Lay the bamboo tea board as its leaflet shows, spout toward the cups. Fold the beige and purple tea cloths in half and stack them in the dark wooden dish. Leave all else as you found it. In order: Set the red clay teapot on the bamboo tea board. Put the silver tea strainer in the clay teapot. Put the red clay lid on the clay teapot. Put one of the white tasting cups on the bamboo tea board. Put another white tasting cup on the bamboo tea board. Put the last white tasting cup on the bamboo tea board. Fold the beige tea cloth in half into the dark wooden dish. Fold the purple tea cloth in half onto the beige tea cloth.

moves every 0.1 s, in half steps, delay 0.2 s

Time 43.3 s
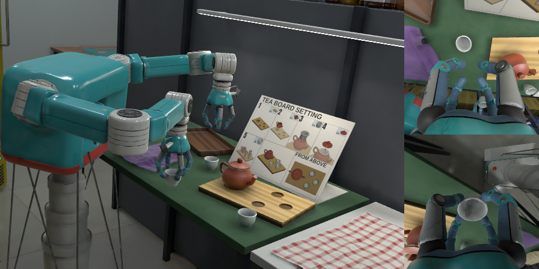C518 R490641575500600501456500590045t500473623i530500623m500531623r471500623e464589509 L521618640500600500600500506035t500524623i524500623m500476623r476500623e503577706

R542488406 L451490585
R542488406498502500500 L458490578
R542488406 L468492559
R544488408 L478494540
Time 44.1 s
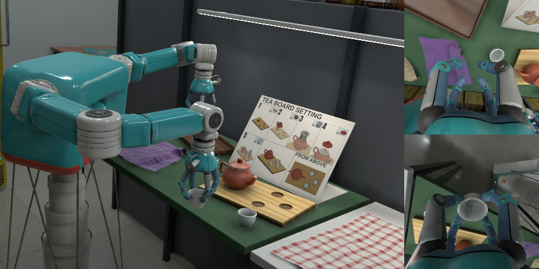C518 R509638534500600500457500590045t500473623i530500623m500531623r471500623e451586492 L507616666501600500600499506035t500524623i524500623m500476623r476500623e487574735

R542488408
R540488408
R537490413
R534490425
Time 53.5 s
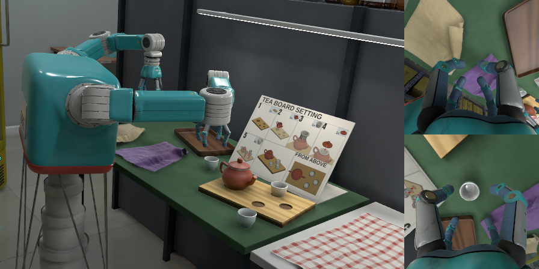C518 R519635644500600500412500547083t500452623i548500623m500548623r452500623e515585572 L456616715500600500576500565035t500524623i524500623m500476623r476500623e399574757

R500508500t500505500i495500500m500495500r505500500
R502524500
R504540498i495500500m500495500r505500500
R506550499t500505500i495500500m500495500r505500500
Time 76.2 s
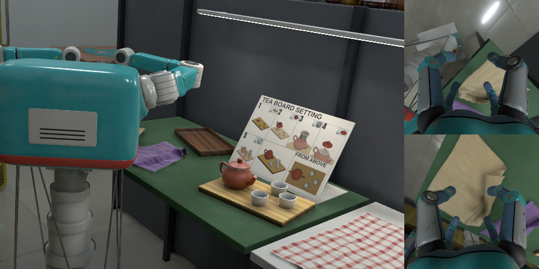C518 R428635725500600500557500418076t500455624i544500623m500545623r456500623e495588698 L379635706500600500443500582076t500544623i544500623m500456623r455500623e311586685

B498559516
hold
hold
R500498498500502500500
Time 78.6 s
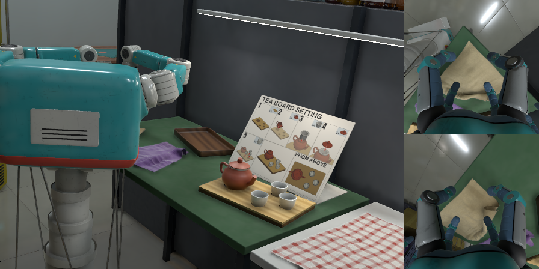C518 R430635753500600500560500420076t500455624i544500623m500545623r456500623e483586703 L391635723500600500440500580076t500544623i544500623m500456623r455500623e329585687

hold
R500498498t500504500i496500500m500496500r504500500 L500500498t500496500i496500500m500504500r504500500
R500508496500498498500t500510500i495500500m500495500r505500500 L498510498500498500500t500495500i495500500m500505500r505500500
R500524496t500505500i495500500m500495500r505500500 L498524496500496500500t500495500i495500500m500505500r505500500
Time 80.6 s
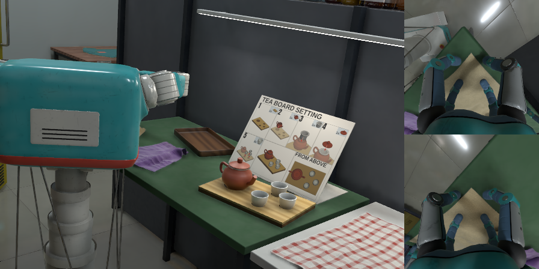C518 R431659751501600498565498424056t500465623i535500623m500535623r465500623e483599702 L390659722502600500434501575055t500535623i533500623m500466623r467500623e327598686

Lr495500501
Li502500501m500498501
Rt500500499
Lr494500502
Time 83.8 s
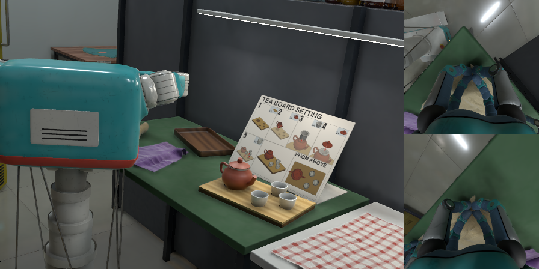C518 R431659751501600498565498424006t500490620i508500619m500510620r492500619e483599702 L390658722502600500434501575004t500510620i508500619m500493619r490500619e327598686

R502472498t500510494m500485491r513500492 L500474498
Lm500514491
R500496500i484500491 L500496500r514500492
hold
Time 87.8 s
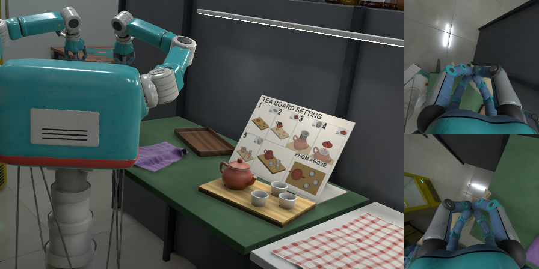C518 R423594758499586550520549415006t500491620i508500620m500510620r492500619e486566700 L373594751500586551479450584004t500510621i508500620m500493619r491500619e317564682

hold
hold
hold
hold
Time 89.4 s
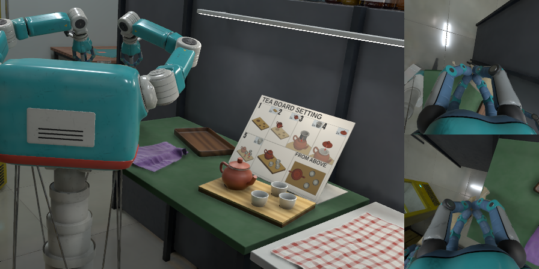C518 R433594756503586550514549414006t500491620i508500620m500510620r492500619e490566694 L384594753503586551486450585004t500510621i508500620m500493619r491500619e321564687

B498493437
L502498500 B498491432
R500498500t500510494 B498488427
L502498498500502500500 B498486423
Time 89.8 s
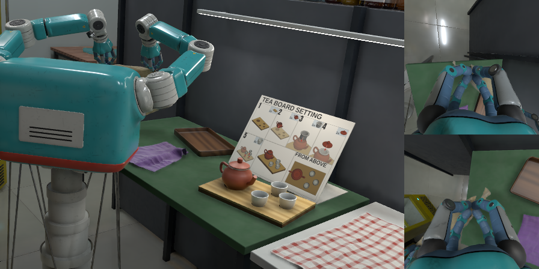C518 R457594749511586549499549413006t500491620i508500620m500510620r492500619e502566679 L408594754512586550500450587004t500510621i508500620m500493619r491500619e334564699

B497483423
B497480422
R500496498 B497477420
L502498500 B497474423
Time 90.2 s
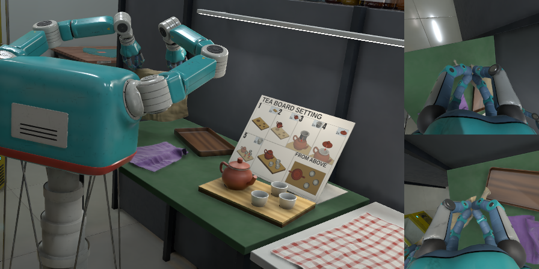C518 R486594733522586545479549416006t500491620i508500620m500510620r492500619e514566655 L439594749523586545521450584004t500510621i508500620m500493619r491500619e355564713

B497470429
Rr513500492 B497467433
B497464439
B497461444
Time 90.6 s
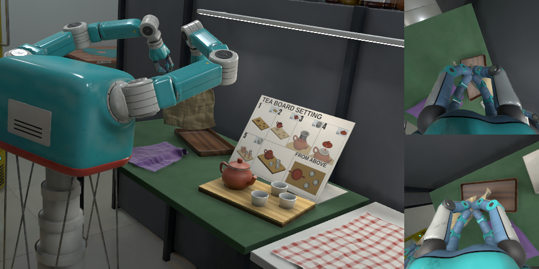C518 R514594710533586538459549423006t500491620i508500620m500510620r492500619e521566628 L472594738534586538541450576004t500510621i508500620m500493619r491500619e381564723

B496458449
R500498500m500484490 B496455459
B496453464
B496451471
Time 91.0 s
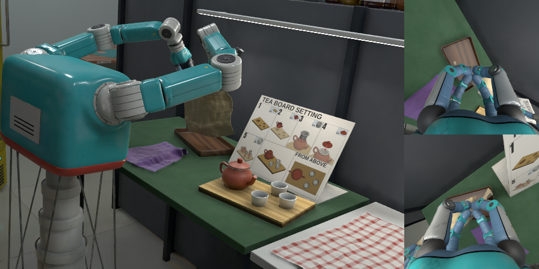C518 R530594690539587532446549432006t500491620i508500620m500510620r492500619e523566606 L494594725540586531554450568004t500510621i508500620m500493619r491500619e404564727

R502500500 L500498500 B496449486
R494496503t500510494 L494496503500498500500 B495448488
B495448487
R498496496
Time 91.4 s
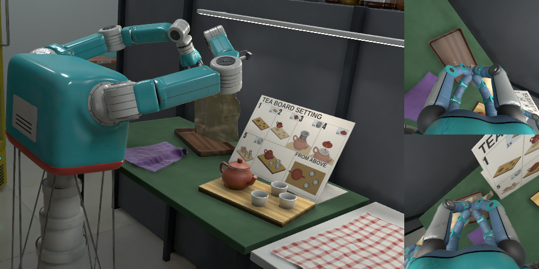C518 R536594682541587529441549436006t500491620i508500620m500510620r492500619e522566597 L503594719542586528559450564004t500510621i508500620m500493619r491500619e414564727

hold
hold
hold
L496496500
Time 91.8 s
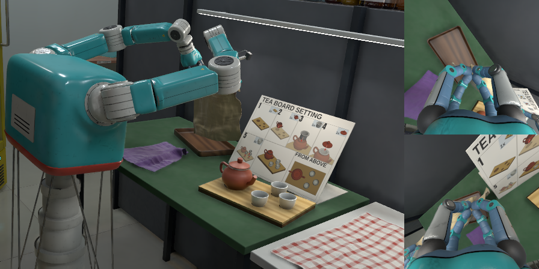C518 R536594679542587528439549437006t500491620i508500620m500510620r492500619e521566594 L504594717542586528560450563004t500510621i508500620m500493619r491500619e415564727

R498496500
hold
hold
hold
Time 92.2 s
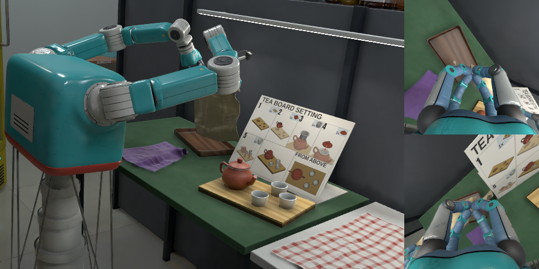C518 R536594678542586528439549438006t500491620i508500620m500510620r492500619e520566594 L504594716543586528560450563004t500510621i508500620m500493619r491500619e415564727

B500500500
hold
hold
R496498502 L496496502
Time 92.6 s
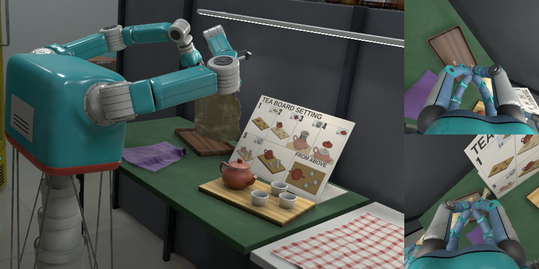C518 R536594678542586527439549438006t500491620i508500620m500510620r492500619e520566594 L504594716543586528560450562004t500510621i508500620m500493619r491500619e415564727

L496496504
R498496502
R498496500 L498498500
hold
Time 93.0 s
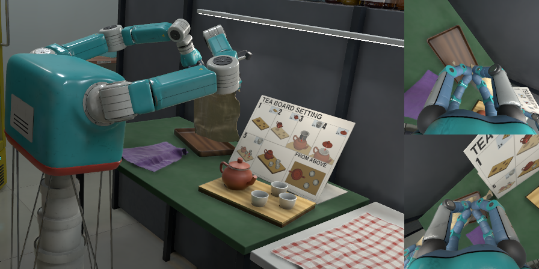C518 R536594678542586527439549438006t500491620i508500620m500510620r492500619e520566594 L504594716543586527560450562004t500510621i508500620m500493619r491500619e416564727

hold
L498496496
R500498496
hold
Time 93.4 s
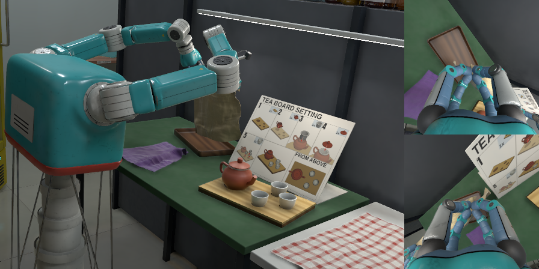C518 R536594679542586528439549438006t500491620i508500620m500510620r492500619e520566594 L503594717543586528560450562004t500510621i508500620m500493619r491500619e415564727

L500496498
hold
R498496496 L500498498
L500498498
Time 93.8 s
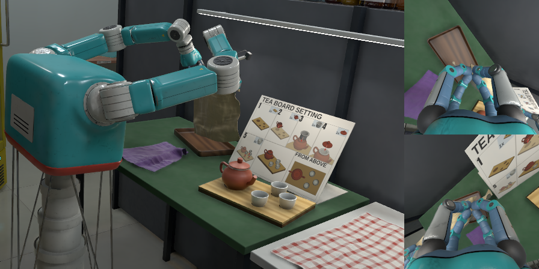C518 R536594678542586528439549438006t500491620i508500620m500510620r492500619e520566594 L503594717543586528560450563004t500510621i508500620m500493619r491500619e415564727

hold
hold
hold
hold
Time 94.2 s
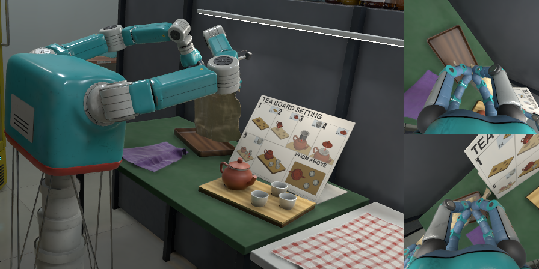C518 R536594678542586528439549438006t500491620i508500620m500510620r492500619e520566594 L504594716543586528560450562004t500510621i508500620m500493619r491500619e416564726

hold
hold
hold
R500496502502502498500 L500496504502502498500
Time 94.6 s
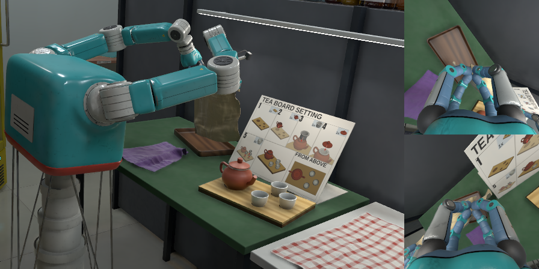C518 R536594678542586528439549438006t500491620i508500620m500510620r492500619e520566594 L504594716543586528560450563004t500510621i508500620m500493619r491500619e416564726

R500496504502504498500 L503496508502504498500
R499498508504506496500 L508498515504506496500
R501498512507508495500 L512498519507508495500
R500500516509510491500 L517500528509510491500
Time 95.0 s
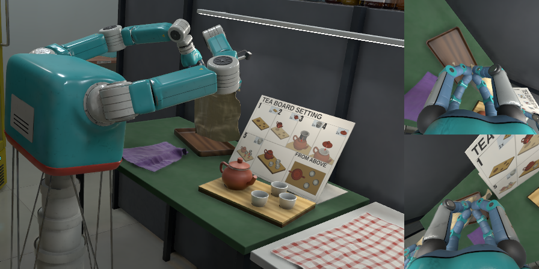C518 R536594679543586528439551440006t500491620i508500620m500510620r492500619e520566594 L505594718544585528561449561004t500510621i508500620m500493619r491500619e415564727

R500500522511514489500 L524500537511514489500
R499502528513518487500 L529502545513518487500
R501502530513520487500 L533504550513520487500
R501504532514520485500 L535504552516520486500
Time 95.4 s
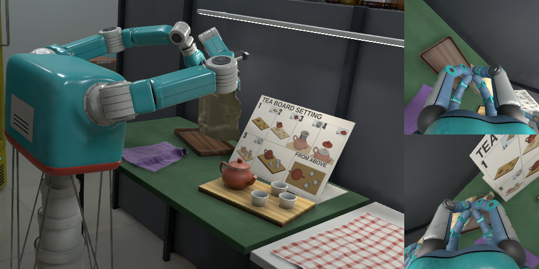C518 R537594683552580530437559449006t500491620i508500620m500510620r492500619e519567597 L510594725552580530562441551004t500510621i508500620m500493619r491500619e414566728

R501504532516518486500 L535504552516518486500
R501504528515518488500 L531504546513518487500
R501504526513516487500 L528504539511516487500
R498504522509512491500 L521504530509512489500
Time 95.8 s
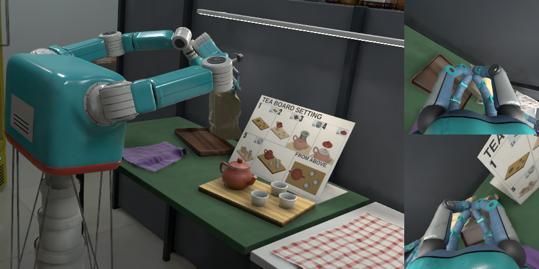C518 R538596690564571530438570465006t500491620i508500620m500510620r492500619e516568603 L518596736563571530562430535004t500510621i508500620m500493619r491500619e414570730

R498502516507508493500 L516502522507510493500t500489494
R499500508505506494500 L511498513507506495500
R499498506504504496500 L507498507504504496500m500515491
L502498502t500488493
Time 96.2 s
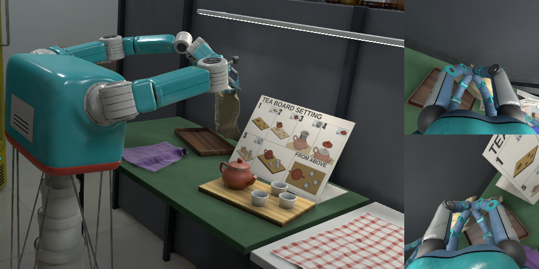C518 R538597695570565528440576475006t500491620i508500620m500510620r492500619e513570608 L522597742571565528560424525004t500510621i508500620m500493619r491500619e414574731

R498498500500502500500
Lr513500492
L498496500m500515490
hold
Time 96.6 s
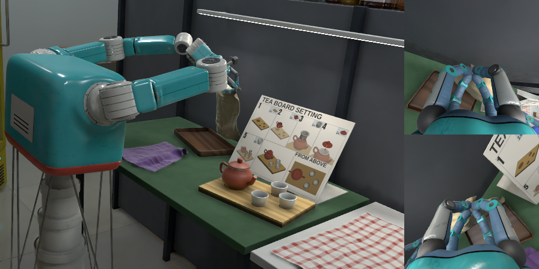C518 R539597696572564528440577477006t500491620i508500620m500510620r492500619e512570610 L523597743572564528560423523004t500510621i508500620m500493620r492500619e414574731

hold
hold
hold
R492498497 L496498498
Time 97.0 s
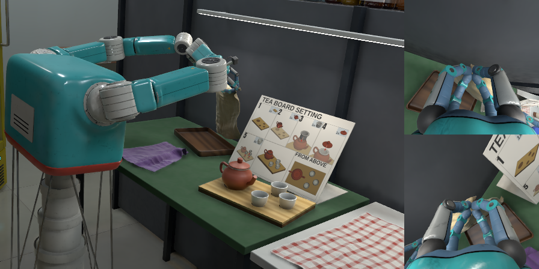C518 R538597696572564528440577477006t500491620i508500620m500510620r492500619e512570610 L523597743572564528560423523004t500510621i508500620m500493620r492500619e414574731

R487502495 L492502495
R485508492 L490510495
R485516492 L490516497
R481522492500500502500 L487520495500500502500
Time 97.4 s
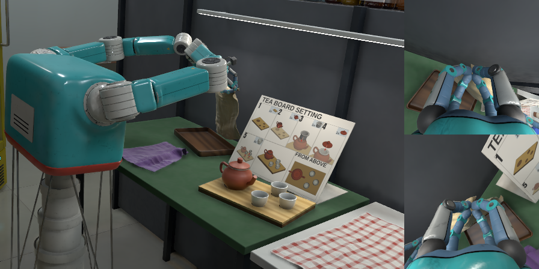C518 R537598695572564528440577477006t500491620i508500620m500510620r492500619e512570610 L522598743572564528560423523004t500510621i508500620m500493620r492500619e413574731

R475524491498500504500 L481524492498500504500
R471528489497500506500 L475530489497500506500
R467534486497500508500 L471534489497500508500
R465538486497500512500 L469538489495500512500
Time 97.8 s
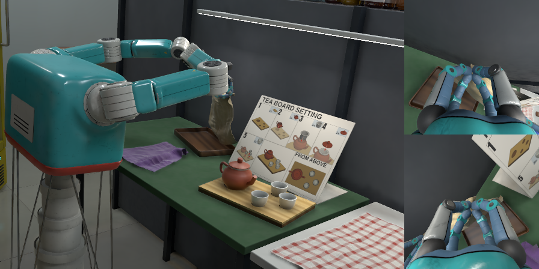C518 R532603693570566527439575476006t500491620i508500620m500510620r492500619e513572609 L519603742570566527561425524004t500510621i508500620m500493620r492500619e411576734

R465540486495500513500 L465538486495500513500
R461540484494500515500 L460538484494500515500
R456538483492500517500 L456538481494500519500
R454536481492500519500 L456536481492502519500
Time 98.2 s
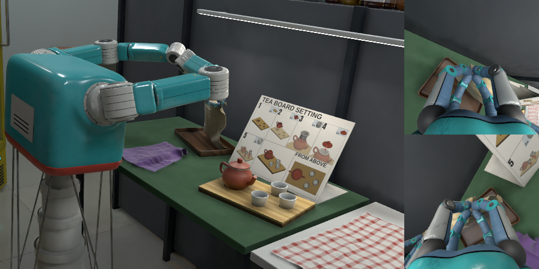C518 R525612691564572525432569474006t500491620i508500620m500510620r492500619e514576609 L512612739564572525567431526004t500510621i508500620m500493620r492500619e408579736

R456536481492500521500 L456536483492500519500
R458534483492500519500 L458534483492500519500
R461530484494500517500 L461530484494500517500
R469524487495500513500 L467524486495500513500
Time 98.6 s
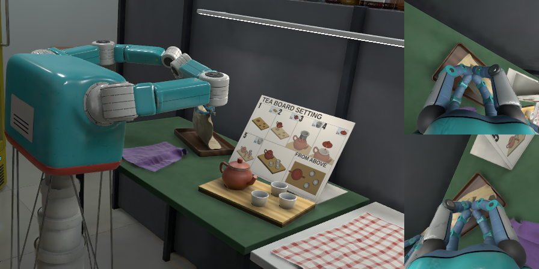C518 R515621687553582520423557470006t500491620i508500620m500510620r492500619e514581609 L503621735553582521576443530004t500510621i508500620m500493620r492500619e404580739

R475518489495500510500 L475518487495500512500
R481514492497500508500 L481514492497500510500
R487510495499500506500 L487508495497500506500
R492502497500500504500 L492502495
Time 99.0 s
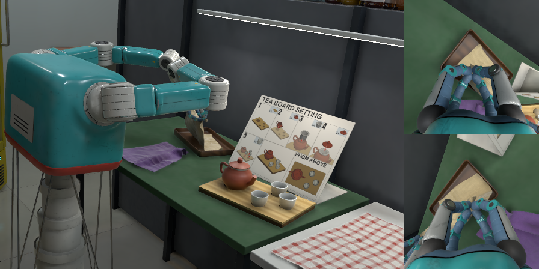C518 R509627684545588517418548468005t500491620i508500620m500510620r492500619e514584609 L496627733545588517582452532004t500510621i508500620m500493620r492500619e402581740

hold
hold
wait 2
R502492500500500498500 L502492500502500498500
R508486501503500494500 L508484503502500496500
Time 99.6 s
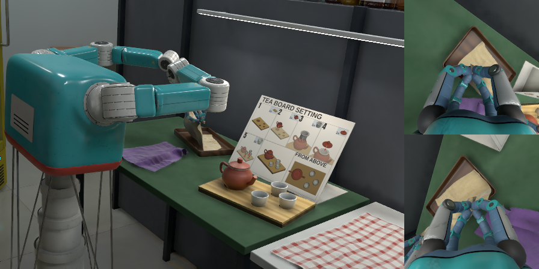C518 R508628684543589517417546468005t500491620i508500620m500510620r492500619e514585609 L495628732543589517583454532004t500510621i508500620m500493620r492500619e402582740

R514478503503500492500 L513476505503500492500
R519470506503500490500 L517470506503500490500
R525462509505500487500 L523462509505500487500
R533458512508500485500 L531454509508500485500
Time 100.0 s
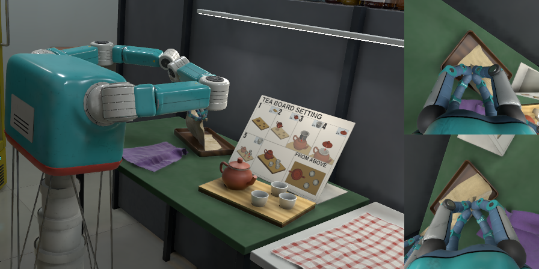C518 R510625685546587518419550469005t500491620i508500620m500510620r492500619e514584609 L497625733547587518581450532004t500510621i508500620m500493620r492500619e402581740

R539454514508500483500 L537450512508500483500
R545452515506498481500 L539448512508500481500
R549452515508498479500 L539444514508498479500
R549456515508498479500 L541444512508498481500
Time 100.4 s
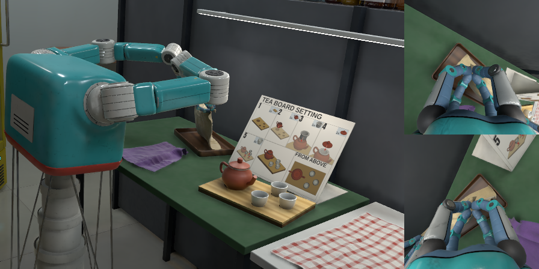C518 R518616688556580522426561471005t500491620i508500620m500510620r492500619e514579609 L505615736556580522574439529004t500510621i508500620m500493620r492500619e404579738

R547462515508498483500 L537450510508498483500
R543470515505498487500 L531458509508498485500
R535476512505498488500 L525466509505498488500
R527482509505498490500 L519474506503498490500i484500490
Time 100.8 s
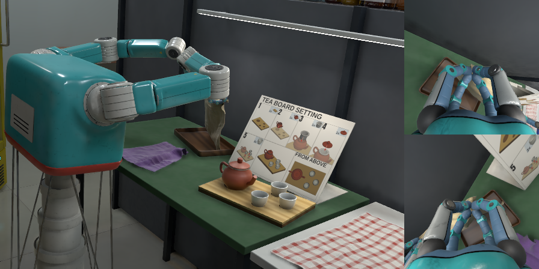C518 R529608692566570527435572473005t500491620i508500620m500510620r492500619e514575608 L514604739566570527565428526004t500510621i508500620m500493620r492500619e407576736

R519486506503498492500 L514480503503498492500
R514490503503500494500 L510484501503500494500
R506494501 L506488501
hold
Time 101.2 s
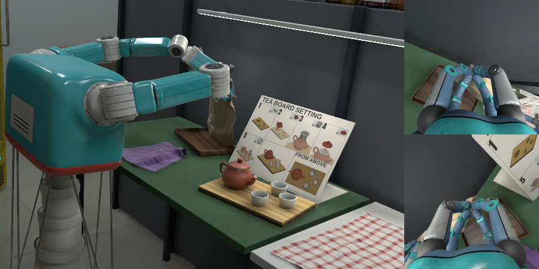C518 R535604694570565530441576474005t500491620i508500620m500510620r492500619e515574607 L518600740570565530560424525004t500510621i508500620m500493620r492500619e410575734

R498496500
hold
hold
hold
